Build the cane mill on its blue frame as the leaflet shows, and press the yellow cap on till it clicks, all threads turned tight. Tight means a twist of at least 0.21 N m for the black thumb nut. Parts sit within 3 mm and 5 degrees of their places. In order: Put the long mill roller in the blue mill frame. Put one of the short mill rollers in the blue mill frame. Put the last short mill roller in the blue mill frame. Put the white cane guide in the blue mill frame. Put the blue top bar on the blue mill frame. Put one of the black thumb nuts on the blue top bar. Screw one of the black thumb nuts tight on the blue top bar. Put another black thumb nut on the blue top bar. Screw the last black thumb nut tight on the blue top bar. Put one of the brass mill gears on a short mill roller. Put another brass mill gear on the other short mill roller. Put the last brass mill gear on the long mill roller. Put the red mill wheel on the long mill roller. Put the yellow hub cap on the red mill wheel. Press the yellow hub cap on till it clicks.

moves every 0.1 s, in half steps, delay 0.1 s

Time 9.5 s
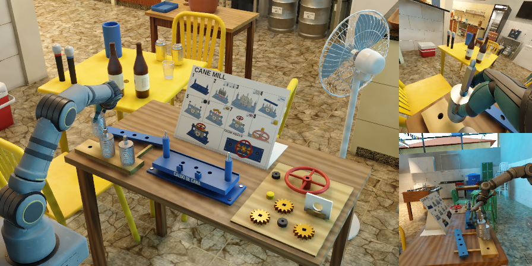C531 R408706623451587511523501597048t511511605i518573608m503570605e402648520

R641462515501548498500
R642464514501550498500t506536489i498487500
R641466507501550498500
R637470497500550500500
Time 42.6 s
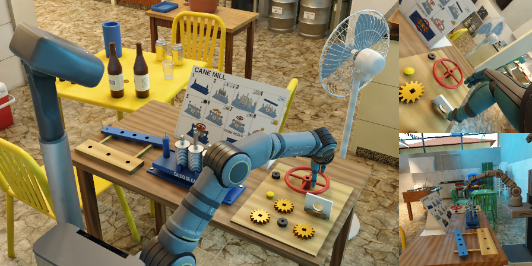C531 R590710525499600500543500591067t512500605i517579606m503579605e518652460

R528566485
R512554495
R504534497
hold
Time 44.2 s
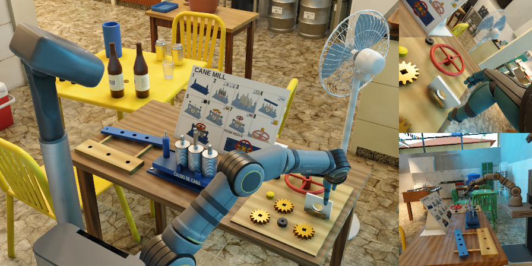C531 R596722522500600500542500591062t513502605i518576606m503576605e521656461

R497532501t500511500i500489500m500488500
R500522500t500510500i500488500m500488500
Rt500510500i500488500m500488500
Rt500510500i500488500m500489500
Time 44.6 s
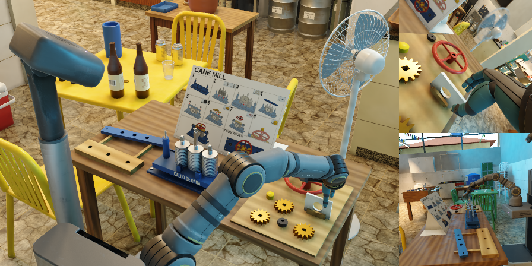C531 R595726522500600500542500591034t513515605i518562606m503561605e522656461

Rt500510500i500494500m500495500
Rt500502499i500496499
Rt501513496i499489497m500495498
Rt500503500i500494500m500495500
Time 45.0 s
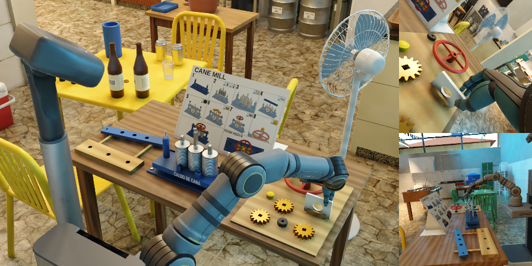C531 R595727522500600500542500591017t513524604i518553605m503554605e522657461

Ri500497501
Rt500499502i500498501m500497501
Rt500502500i500495500m500495500
Rt500505500i500494500m500495500
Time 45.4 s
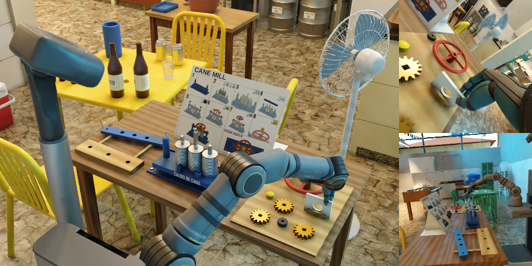C531 R595727522500600500542500591008t513527605i517547606m503548605e522657461

Rt500505500m500495500
Rt501510497i500493497m500498499
Rt502522490i499485492m501495496
Rt504533481i498478486m501491493
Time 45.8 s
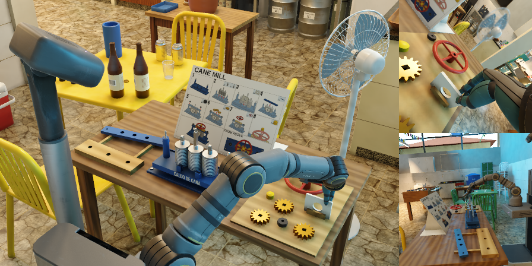C531 R595727522500600500542500591002t513530605i518545606m503544605e522657461

Ri499477486
Ri501476487m500490495
hold
hold
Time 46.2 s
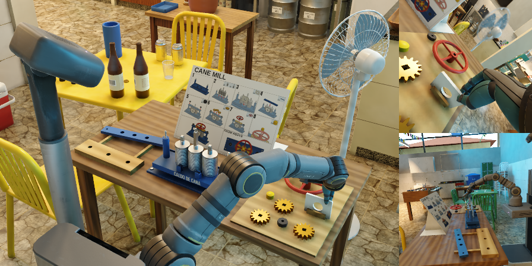C531 R595727522500600500542500591000t513532604i517545605m503544604e522657461

R500500500i498475486
hold
hold
R500482500
R500462500
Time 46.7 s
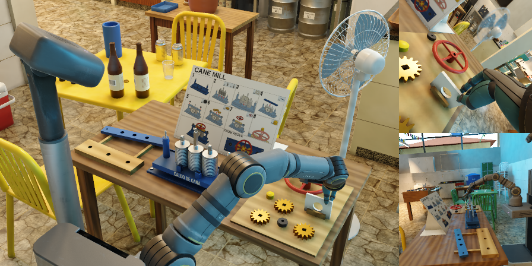C531 R595727522500600500542500591000t513532604i518544605m501543604e522657461

R500438500
R493424501
R466430505
R431446511
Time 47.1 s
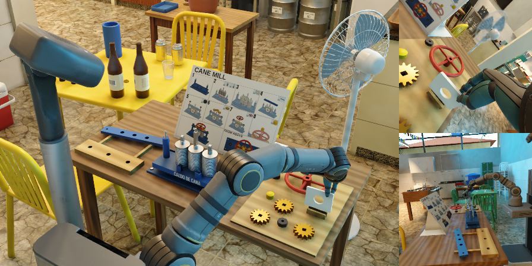C531 R594717522500600500542500591000t513531604i518544605m501543604e519653460

R394464517
R370476520
R358482520
R355486523
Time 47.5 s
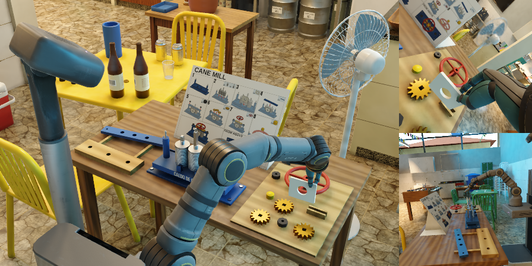C531 R576712526500600500542500591000t513531604i518544605m501543604e507643457

R354486525
R355486530
R357486535t502531483
R359488541
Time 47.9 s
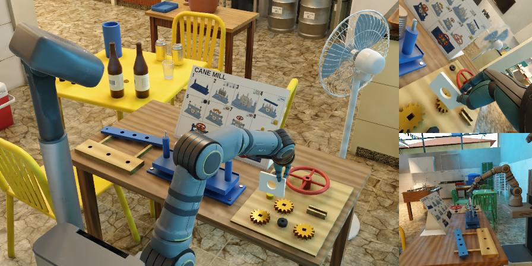C531 R553709531500600500542500591000t513531604i518544605m501543604e494637452

R359488548
R361488553501498503500
R365486560
R368486566
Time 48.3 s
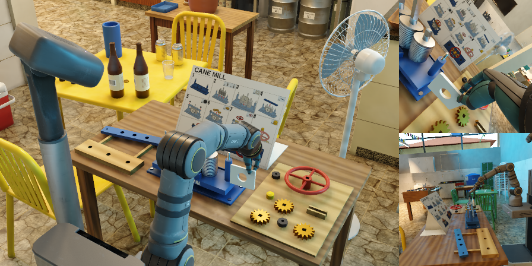C531 R531708539499600500542500591000t512531604i518544605m501543604e487635450

R372486571
R372488575
R377490575501502503500
R379494574
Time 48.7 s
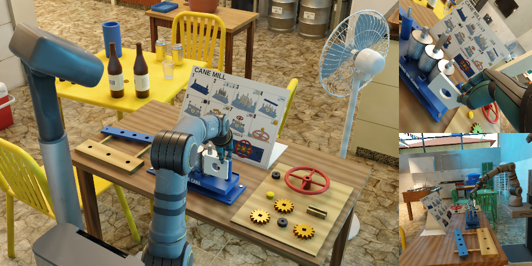C531 R511706551499600500541500591000t512531604i518544605m501543604e483635454

R395500567
R410508554
R437516539
R459522526i498476485m503489494
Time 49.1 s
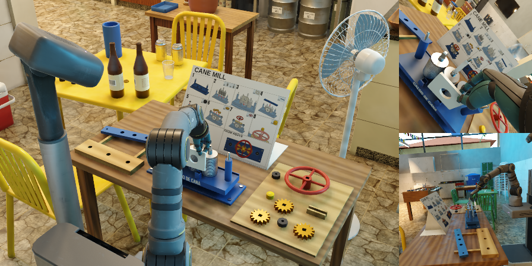C531 R496707561498600500542500591000t512531604i518544605m501543604e480638460

R480518512
hold
Ri498476486m501490495
hold
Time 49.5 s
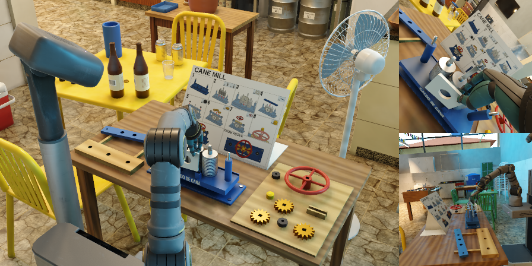C531 R493709562498600501542500591000t512531604i517543605m504544605e479639462

hold
hold
hold
R504498500m501488493
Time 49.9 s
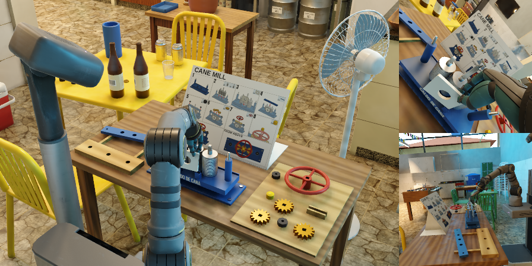C531 R493709562498600501542500591000t511531604i518543605m503545606e479639462

hold
hold
R503500499
hold
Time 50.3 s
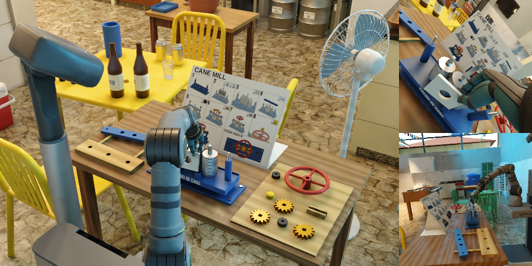C531 R494709562498600501542500591000t511531604i518543605m502544605e479639462

hold
R503484499501504498500
R501470498502508496500
R500466500505516494500t505531483m502488493
R498474499507524490500
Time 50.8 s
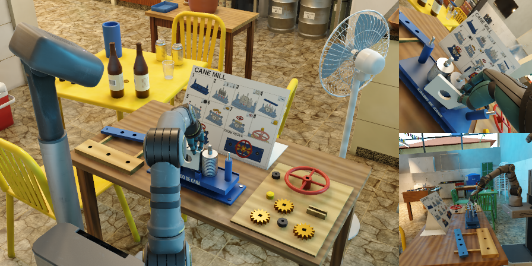C531 R494706562500600502545499589000t511531604i518543605m503544605e478638461

R500494500508526489500
R500510500508526489500
R500522500506518492500t506531483m499489494
R500528500503512495500
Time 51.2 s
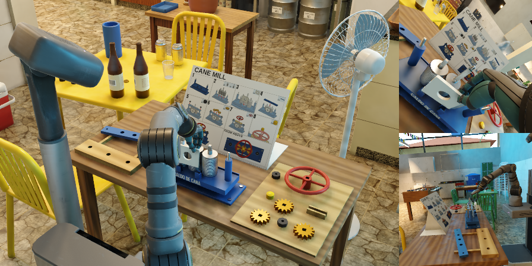C531 R493706562506600505557492582000t511531604i518543605m505545606e475639462

hold
R501514498m500488493
hold
hold
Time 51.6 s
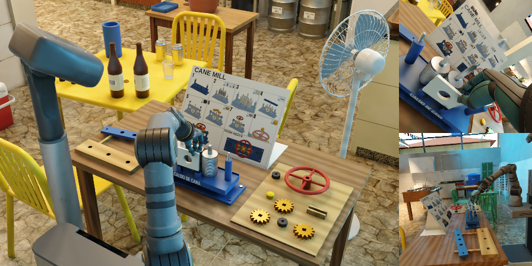C531 R493709562508600505558491581000t512531604i518543605m504545605e474639463

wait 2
R503498499502504501500
R503498499503510499500
R503500499503514499500
R502502501
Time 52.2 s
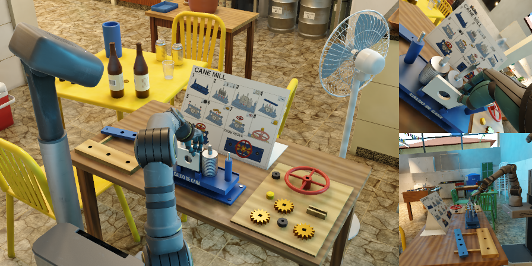C531 R494709562508600506561490579000t512531604i518543605m504545605e473639463

R502506501
R502510501t507531483
R503514499
R503516499
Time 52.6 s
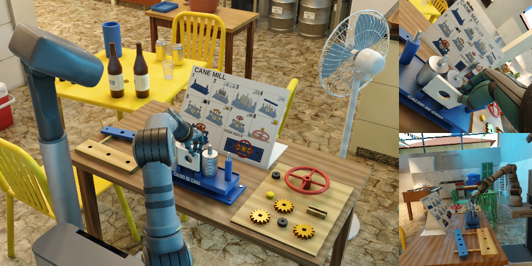C531 R494710562508599506563490577000t512531604i518543605m504545605e472640464

R503514499
R501514498501500498500
R501514498
R499514497504500497500
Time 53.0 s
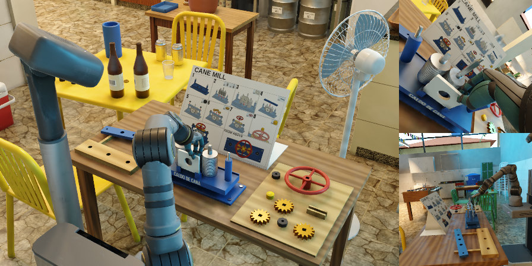C531 R494713562509599506563490577000t512531604i518543605m504545605e472640464

R499516497
R499516497504500497500
R501516498504500497500
R501514498
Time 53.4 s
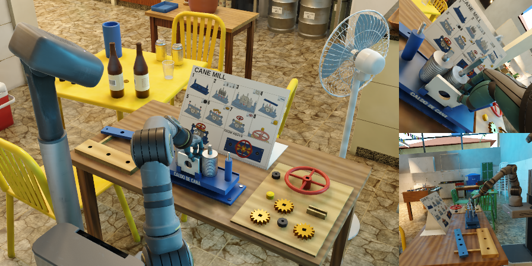C531 R493715562510599508563487576000t512531604i518543605m504545605e471641465

hold
R501504498
hold
Rt508531482i498477486m500487492
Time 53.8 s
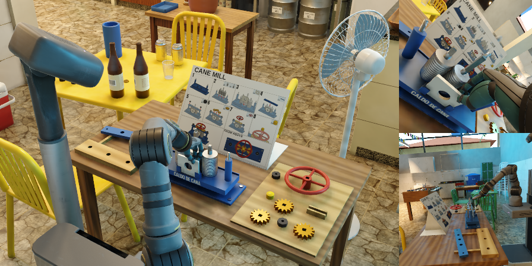C531 R493716562511599509563486576000t512531604i518543605m504545605e470641465

hold
Rt507529486i498479488m500488493
Rt503514495i499490495m501494497
R502500496t500499500i501500500m501500500
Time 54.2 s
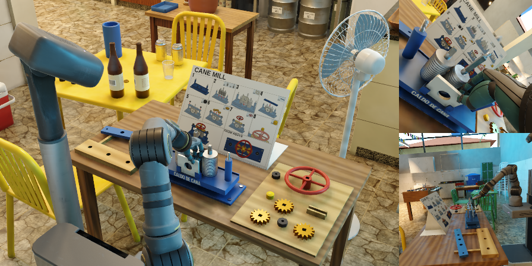C531 R493716562511599509563486576000t512531604i518543605m504545605e470641465

Ri500501500m500501500
Rt500499500i500502500m500502500
Rt500498500m500502500
R501500498t500497500i500503500m500503500
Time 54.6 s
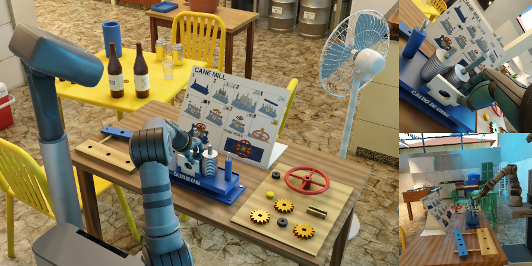C531 R493717562511599509563486576005t512529604i518546606m504547606e470641464

R501498498t500497500
R501494498t500499499i500502499m500502499
R501484498m500502500
R501472498t500501500m500502500
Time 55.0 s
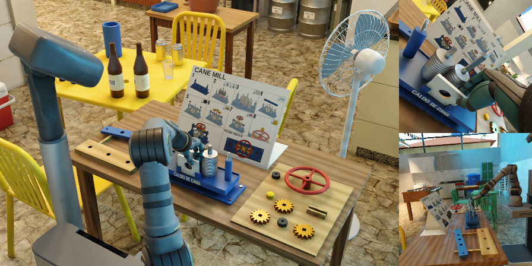C531 R493716561511599509563486576009t512527604i518548605m504550605e470640464

R498458495i500502500
R497448492t501500501i500502501
R497454492i500502501m499500500
R498470495
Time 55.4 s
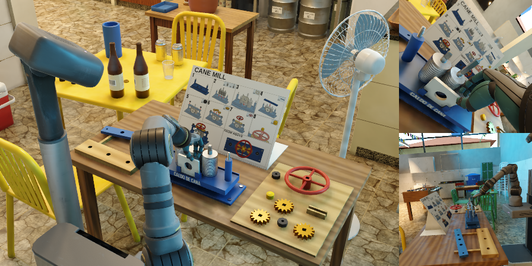C531 R492710561511599509563486576011t512527604i518550605m504551605e472639461

hold
hold
hold
R503498499
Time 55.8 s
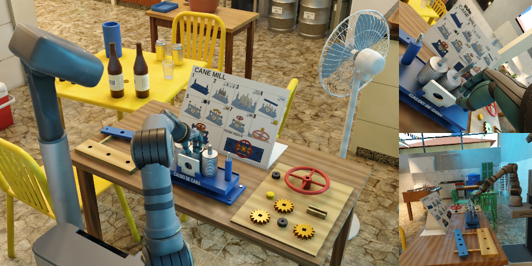C531 R492708560511599509563486576011t513527604i518551605m503551605e472638460

Ri500501500m500501500
R496490498t500494500i500507500m500506500
R489478499498498499500t500488500i500512500m500512500
R469468499496492500500t500484500i500517500m500515500
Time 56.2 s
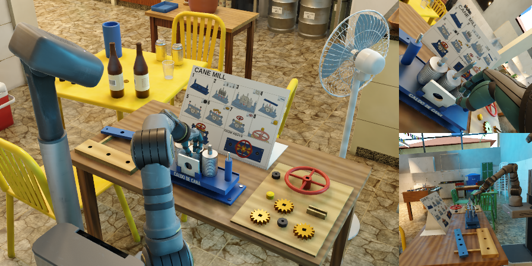C531 R492707560511599509563486576016t513525604i518554605m503554605e472638460

R444462500492486498500t500482500i500518500m500517500
R422460506489478499500t500481500i500518500m500518500
R408460517485472499500t500484500i500515500m500516500
R410462538483470498500
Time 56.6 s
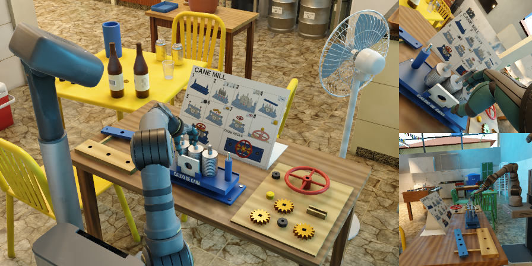C531 R483701561511599506557489582058t513504605i518576606m503575606e471638459

R424464562483468498500
R444468577485472499500
R462474577487476500500
R474480566489482499500
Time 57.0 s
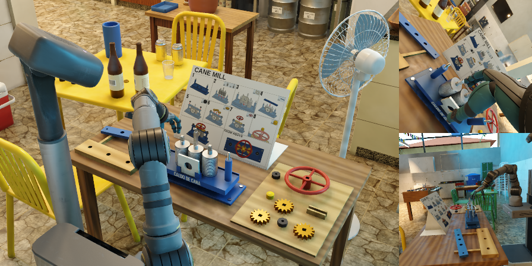C531 R471696570512599498543497590073t513497604i518582606m503582606e469644470

R485486551494486499500
R492490532496490500500
hold
hold
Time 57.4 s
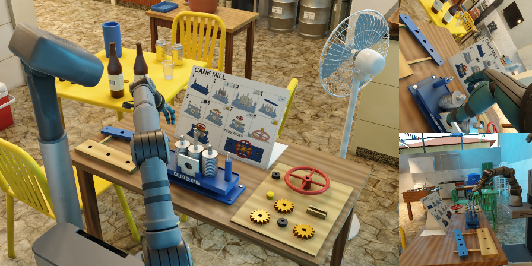C531 R468694578513599494536501593073t513497604i518582606m503582606e469650477

hold
hold
hold
B502503500
B505511500
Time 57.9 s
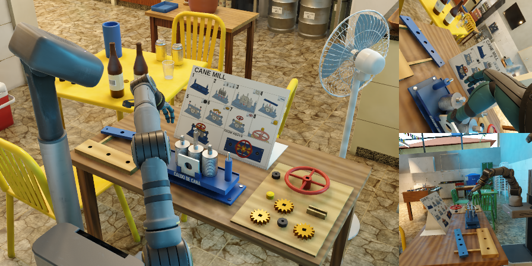C531 R468693578513599494535501594073t513497604i518582606m503582606e469651478

B511522500
B516534501
B521543501
B525551501
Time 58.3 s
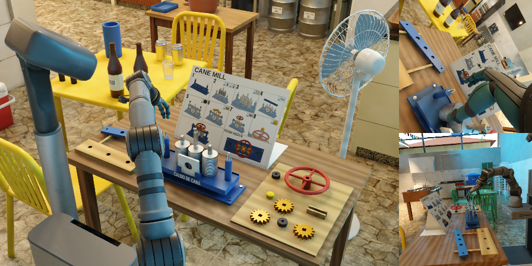C531 R461693590512599495535501594073t513497604i518582606m503582606e462650489

B528557501
B530561501
B531562501
B531561501
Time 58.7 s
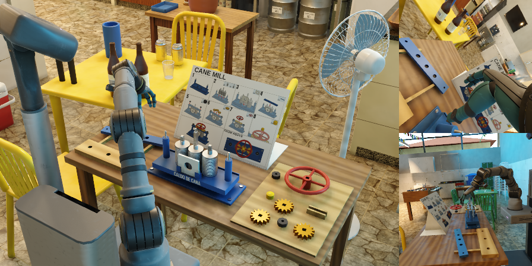C531 R447693613513599495535501594073t513497604i518582606m503582606e448651512

B529558501
B526553500
B522545500
B518536500
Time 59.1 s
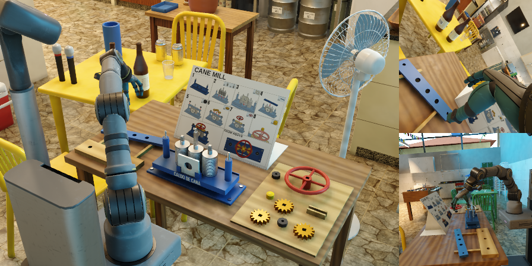C531 R434694634513599494535501594073t513497604i518582606m503582606e435650533

B512526501
B507515500
hold
hold
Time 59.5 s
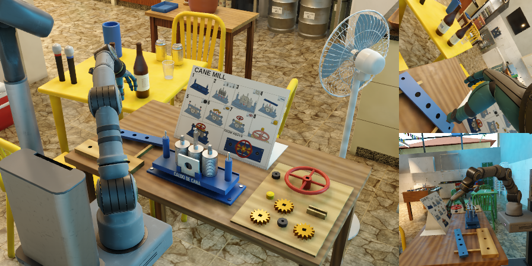C531 R430693641513599494535501594073t513497604i518582606m503582606e431650540

hold
hold
hold
hold
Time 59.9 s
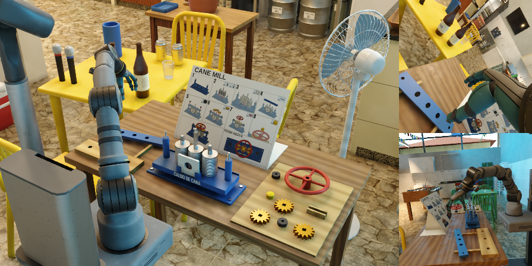C531 R430693640513599495535501594073t513497604i518582606m503582606e431650540

hold
R503508499t500503500i500496500m500496500
R505522498t500510501i500495501m500497500
R508550497t500502500i500500499m500499500
R508578497t500505501i500499500m500499500
R509602496t501515500i500490501m500494500
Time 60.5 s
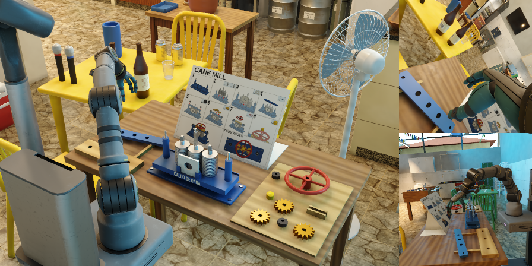C531 R430698640513599494535501594065t513502605i518579606m503580606e431650540

R509616496t500501500i500499500m500500499
R511622497t500508500i500494500m500497500
R509622496500502500500t499490499i500505499m500502500
R506610497
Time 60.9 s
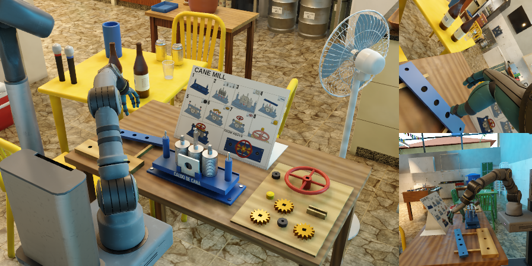C531 R431716640513599494535501594054t513509605i518574606m503577605e429652541

R506592497
R505568498
R505550498
R503528499
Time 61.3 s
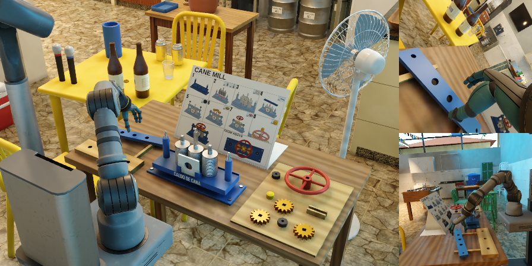C531 R432730640513599494535501594065t512500605i518578606m503578605e428655544

hold
hold
hold
hold
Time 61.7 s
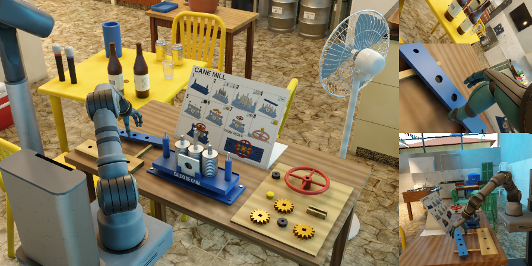C531 R432733640513599494535501594065t512500605i518578606m503578605e427656544

R500514500t501505500i500496500m500495500
R500528500
R502538501m500495500
R503536499t500505500i500496500m500495500
R503526499t500505500i500496500m500495500
